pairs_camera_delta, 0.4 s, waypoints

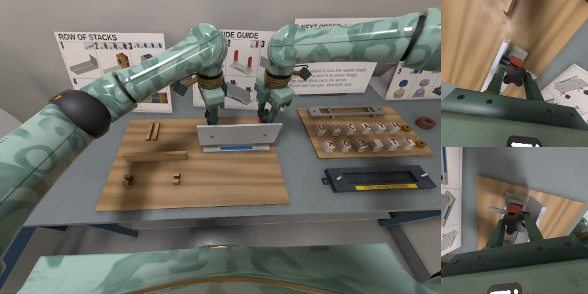R 149 -105 537, 1 57 82, 48 72 -50, 41. L -29 -101 530, -1 57 82, -32 -78 54, 41. Base. Camera 1385, 0 -57 -82

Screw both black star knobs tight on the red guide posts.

R: position x=+0 y=-1 z=+0 rotation rx=-0.1 ry=+0.3 rz=+1.5 grip=-9 | L: position x=+1 y=+0 z=+1 rotation rx=-0.1 ry=+1.0 rz=+1.1 grip=-9 | base forward=+0 left=+0 turn_left=+0.0
